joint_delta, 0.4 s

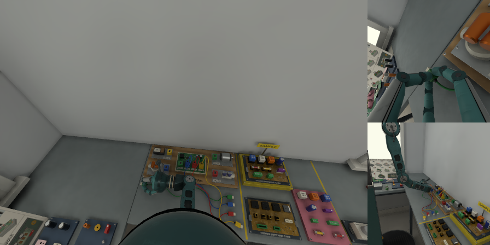R joints 6 5 64 95 -91 65, 407 197 46, 14 81 -57, -3 -57 -82, 6, tips 0 -1 145, 14 8 152, -14 8 152. Torso joints 751. Base. Camera 110 -2 844, 67 -2 -74, -2 -100 0

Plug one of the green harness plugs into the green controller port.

R476478780349437586498t500504498i473486482m526485482 B500500500
